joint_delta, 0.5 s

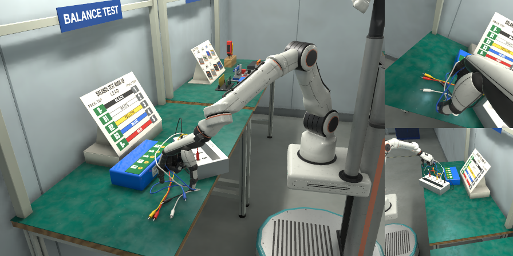R joints -50 23 91 -53 51 76, 574 483 95, 4 22 -97, 98 -20 0, 68, tips 21 5 176, 21 127 178, 8 62 105, -14 57 94, -30 55 85. Torso joints 378. Base. Camera 229 1411 756, 26 -87 -42, -96 -26 -5

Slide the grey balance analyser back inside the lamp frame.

R507469489518535444501t501500501i500501500m500500500r500500500l500500500 B500500500
